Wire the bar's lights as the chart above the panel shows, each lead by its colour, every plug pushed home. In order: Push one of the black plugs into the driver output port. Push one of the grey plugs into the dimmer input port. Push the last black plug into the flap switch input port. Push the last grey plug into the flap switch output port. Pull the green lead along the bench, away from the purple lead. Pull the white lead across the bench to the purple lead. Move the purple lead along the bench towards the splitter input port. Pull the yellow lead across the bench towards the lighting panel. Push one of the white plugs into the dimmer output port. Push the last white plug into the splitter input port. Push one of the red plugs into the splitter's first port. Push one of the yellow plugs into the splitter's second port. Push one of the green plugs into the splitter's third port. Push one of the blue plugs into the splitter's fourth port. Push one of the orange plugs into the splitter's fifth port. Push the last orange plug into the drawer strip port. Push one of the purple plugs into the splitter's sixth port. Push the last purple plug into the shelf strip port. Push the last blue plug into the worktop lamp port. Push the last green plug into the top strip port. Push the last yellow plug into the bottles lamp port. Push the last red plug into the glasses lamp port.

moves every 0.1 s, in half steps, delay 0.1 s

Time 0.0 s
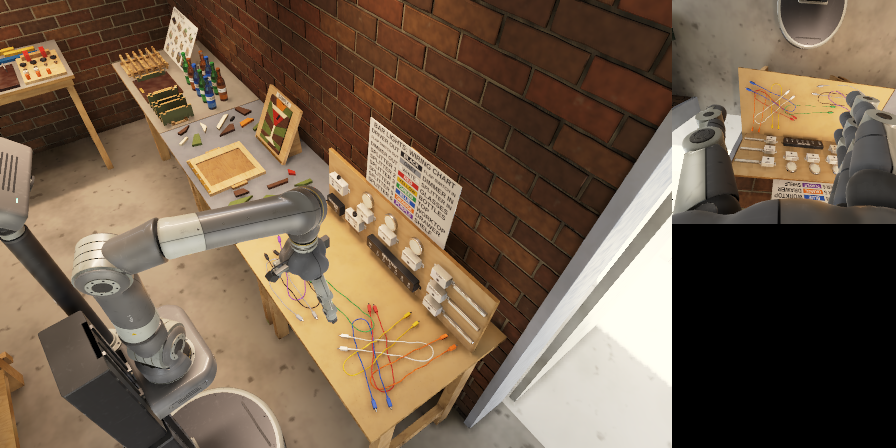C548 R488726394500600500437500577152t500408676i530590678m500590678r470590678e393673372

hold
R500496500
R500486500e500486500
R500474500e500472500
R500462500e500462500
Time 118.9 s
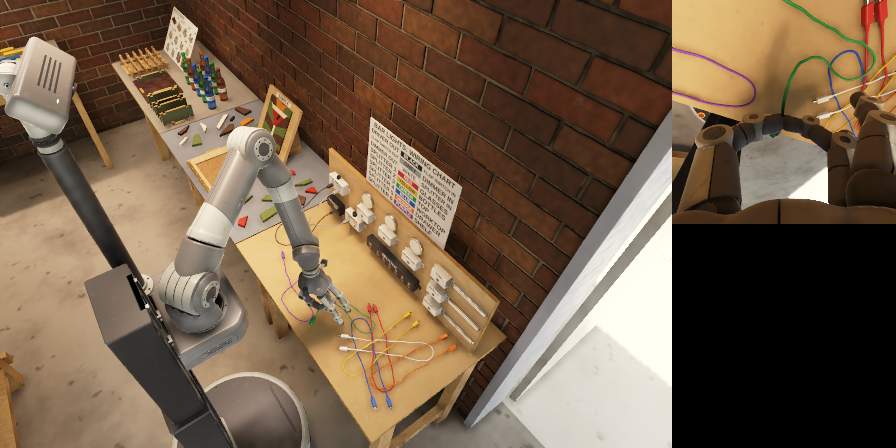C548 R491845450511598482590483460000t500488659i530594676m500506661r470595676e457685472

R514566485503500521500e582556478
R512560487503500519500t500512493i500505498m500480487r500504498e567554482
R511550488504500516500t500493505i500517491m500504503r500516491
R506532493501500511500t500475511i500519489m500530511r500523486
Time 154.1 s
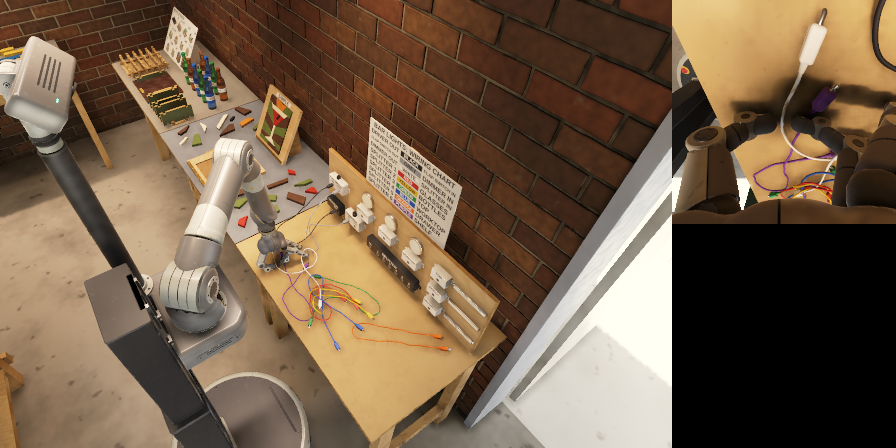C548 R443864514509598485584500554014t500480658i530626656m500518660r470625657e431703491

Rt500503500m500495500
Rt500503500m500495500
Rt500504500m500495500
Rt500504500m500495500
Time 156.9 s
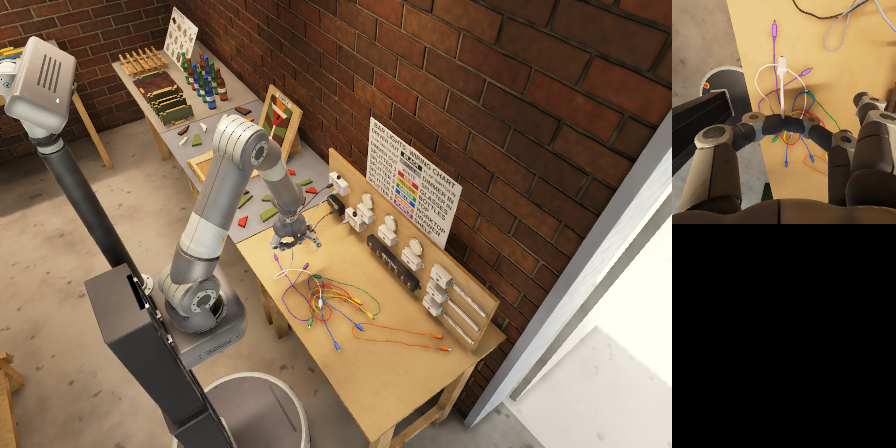C548 R466804493496599512591499542000t500488658i530597675m500506660r470595676e452650434

R533434467513506507500t500516489
R531434467513506507500
R531434467513506507500
R532434465513506507500
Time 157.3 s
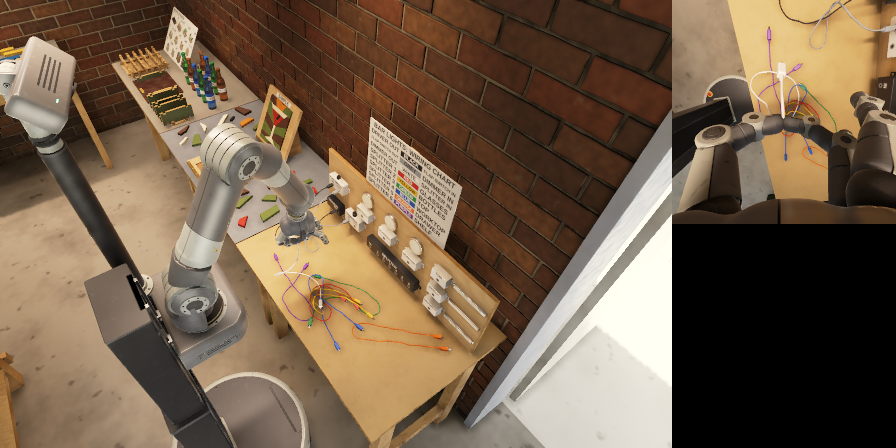C548 R473789486492597522593499538000t500488658i530595676m500506660r470595677e449643415

R534432465513506507500
R534430465514506508500
R539420463516508508500
R545410456518508509500
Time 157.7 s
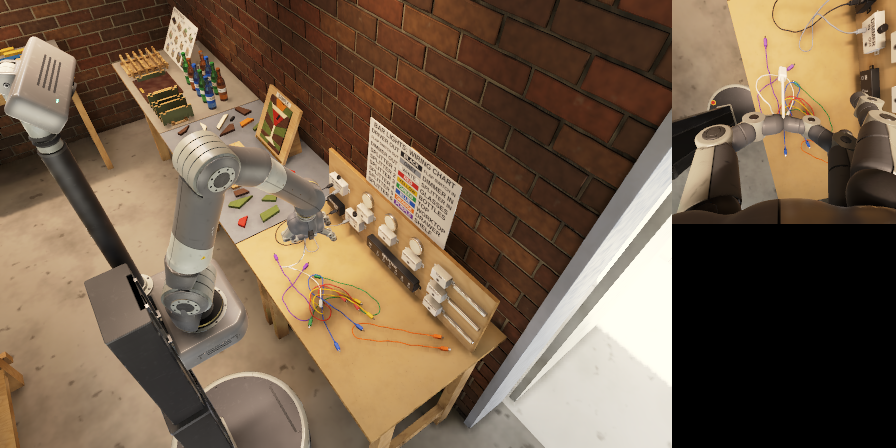C548 R480774478489594532594499533000t500488658i530595676m500506660r470595677e437638404

R548402452520508509500
R549400449521508507500
R549400447519508507500
R549400447519508507500
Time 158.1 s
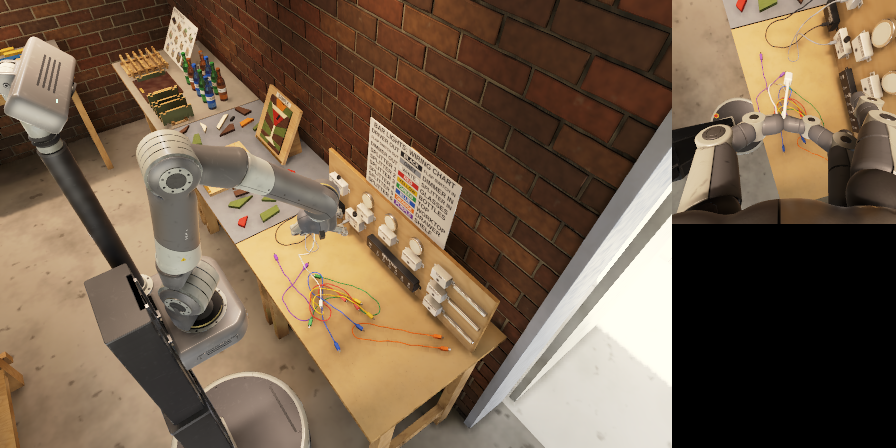C548 R490752467488588546596499527000t500488658i530595676m500506660r470595677e422635403

R550404445519508507500
R550410443517506506500
R549412440515506506500
R549414440513506505500
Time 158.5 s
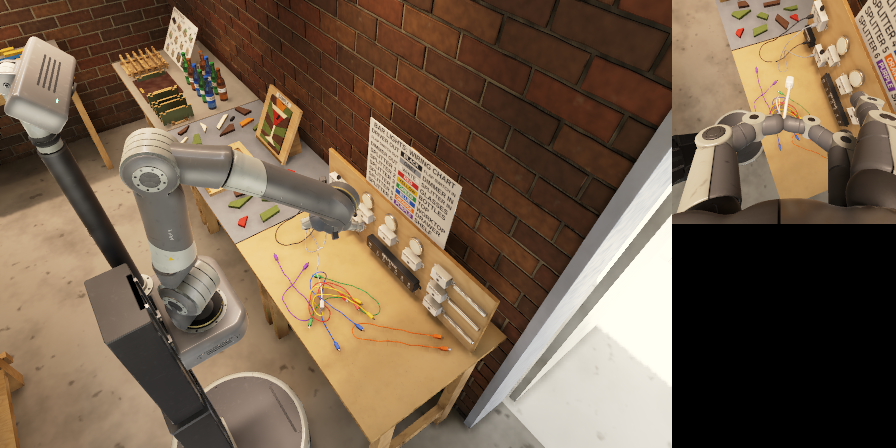C548 R500732455488581558598499521000t500488658i530595676m500506660r470595677e419635402

R546418442513504505500
R544422441513504505500
R547424438512504503500
R545424439512504503500
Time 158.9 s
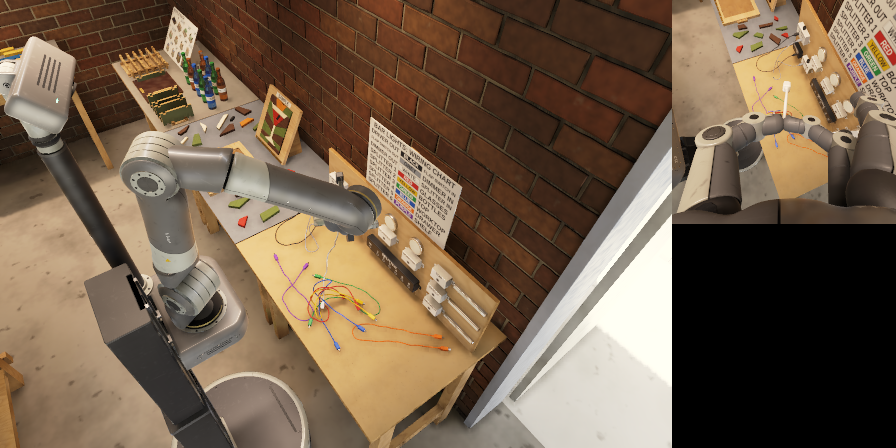C548 R510714442489575565599500517000t500488658i530595676m500506660r470595677e423635399

R545424439512504503500
R545426439512504503500
R542424443510504503500
R536424447510504503500
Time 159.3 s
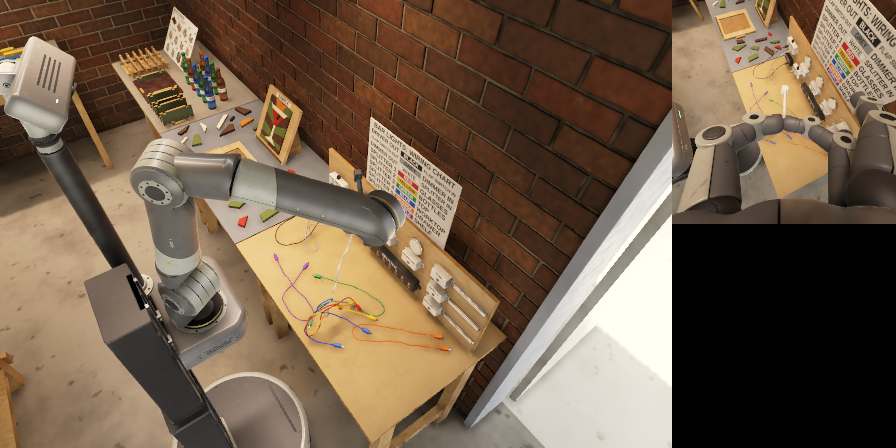C548 R519697429490569571599499514000t500489658i530595676m500506660r470595677e430636394

R532422457510504503500
R528420464510504503500
R522420471508502502500e524510471
R517422475508502500500
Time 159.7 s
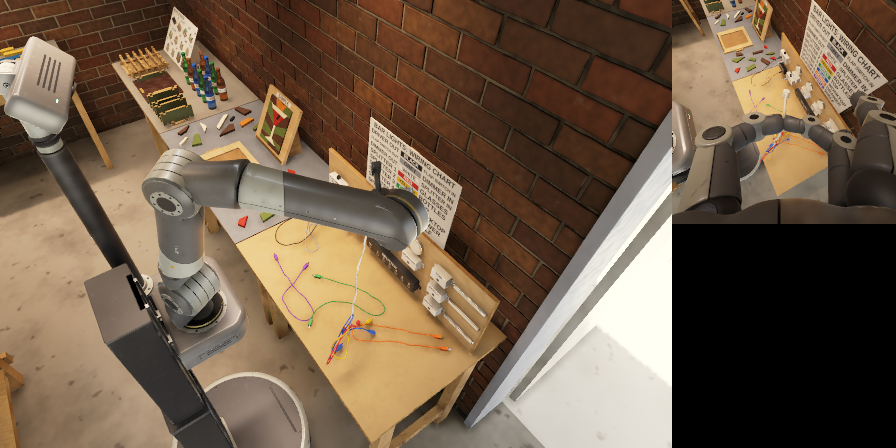C548 R526679420492565576599500511000t500489658i530595676m500506660r470595677e436638388

R514420479508502500500
R510420486508502502500
R509422490508502502500
R507422489506502500500
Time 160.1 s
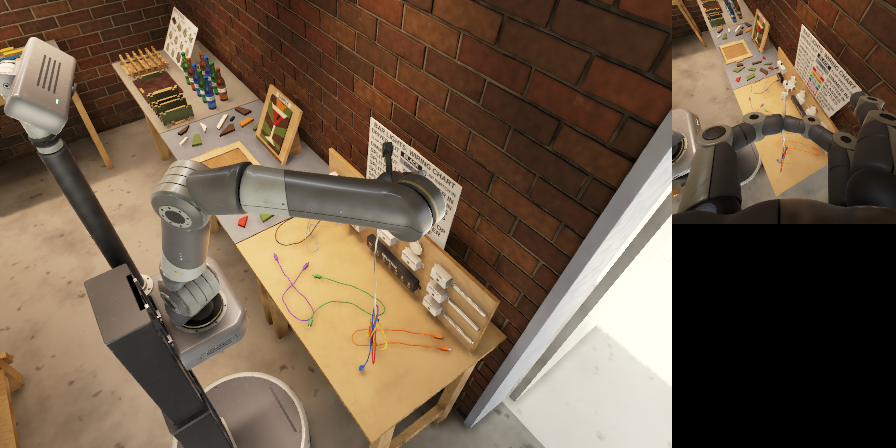C548 R529662416493561579600500509000t500489658i530595676m500506660r470595677e440640384

R505430489506502500500
R504442493506502502500
R503466495
R502486499
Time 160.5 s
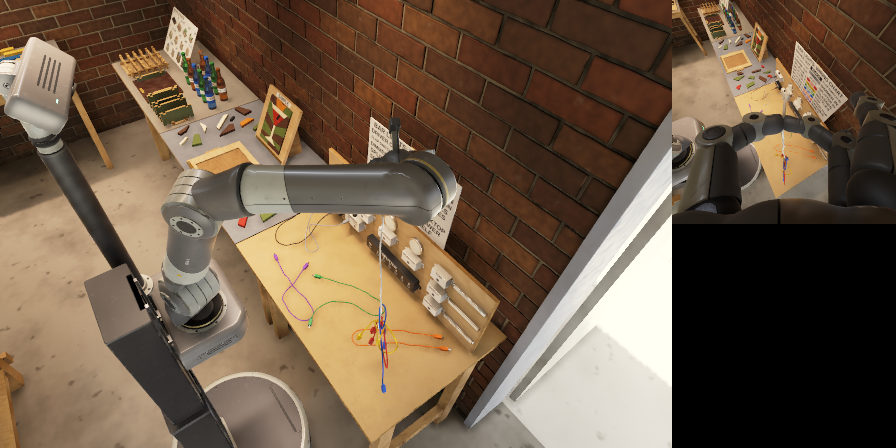C548 R530648413494558581600500508000t500489658i530595676m500506660r470595677e445642381

hold
hold
hold
hold
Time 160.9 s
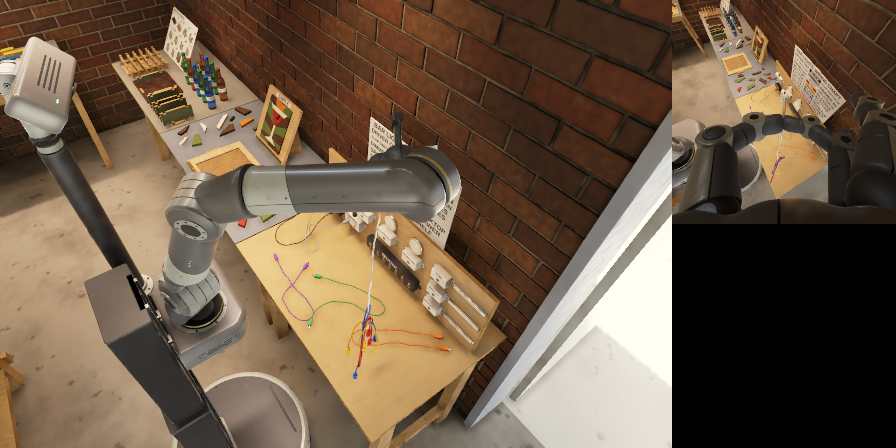C548 R530647413494558581600500508000t500489658i530595676m500506660r470595677e445642381

hold
hold
hold
hold
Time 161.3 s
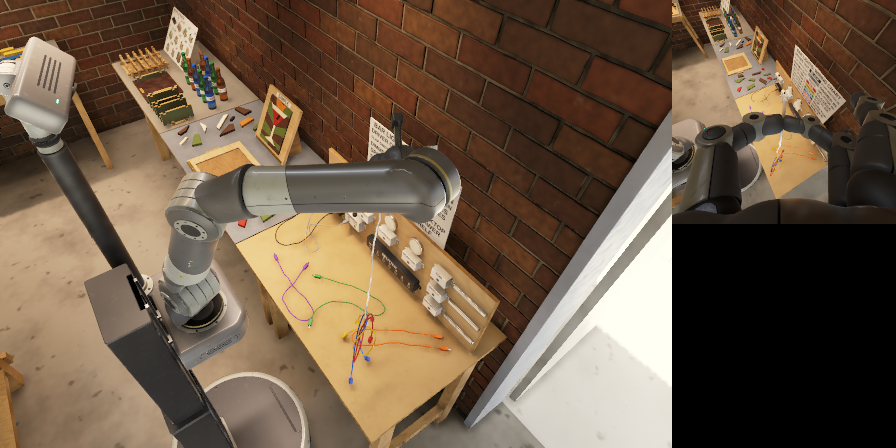C548 R530647413494558582600500508000t500489658i530595676m500506660r470595677e445642381

hold
hold
hold
hold
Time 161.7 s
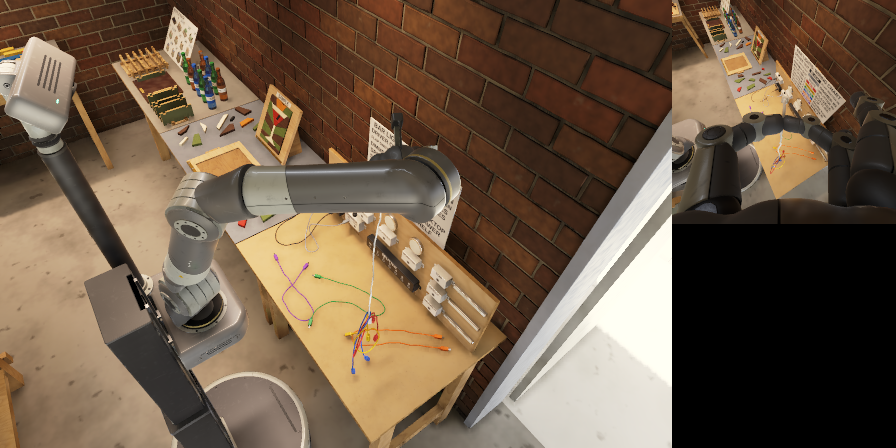C548 R530647413494558582600500508000t500489658i530595676m500506660r470595677e445642381

hold
hold
hold
hold
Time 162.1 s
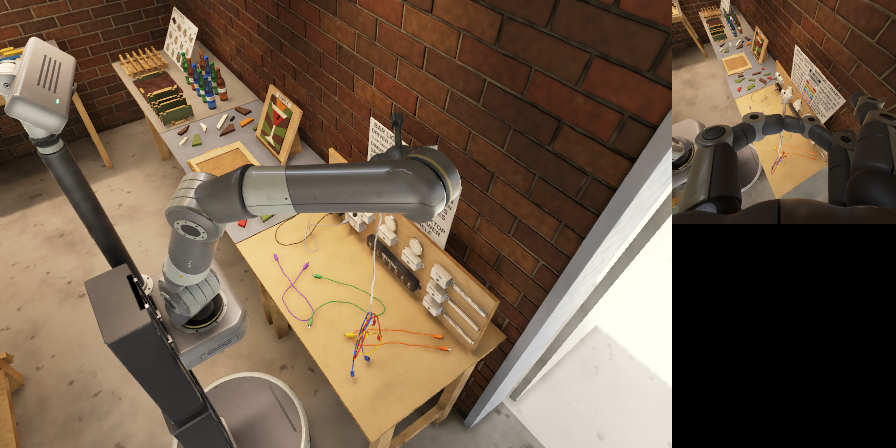C548 R530647413494558582600500508000t500489658i530595676m500506660r470595677e445642381

hold
hold
hold
hold
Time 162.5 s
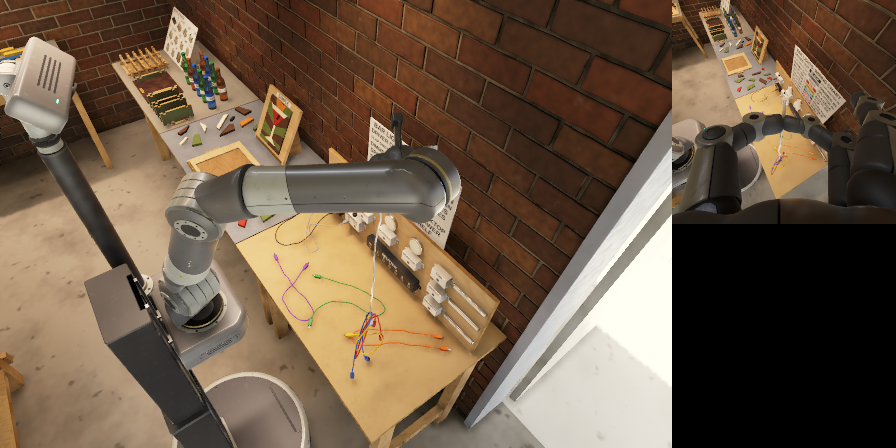C548 R530647413494558582600500508000t500489658i530595676m500506660r470595677e445642381

hold
hold
hold
hold
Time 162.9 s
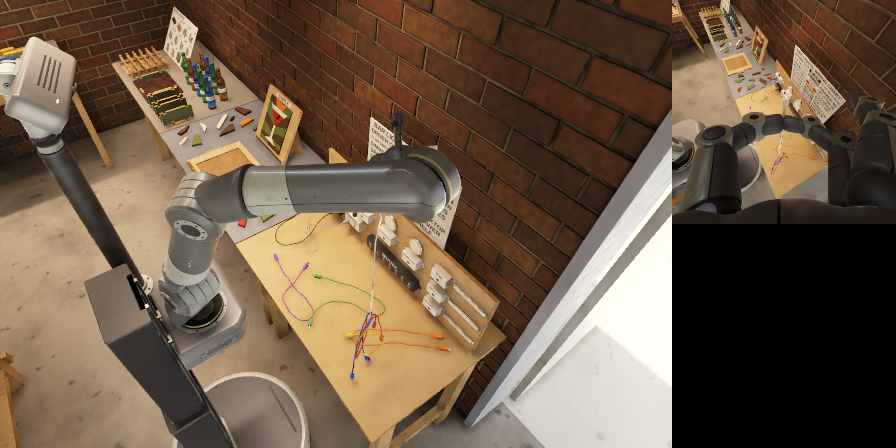C548 R530647413494558582600500508000t500489658i530595676m500506660r470595677e445642381

hold
hold
hold
hold
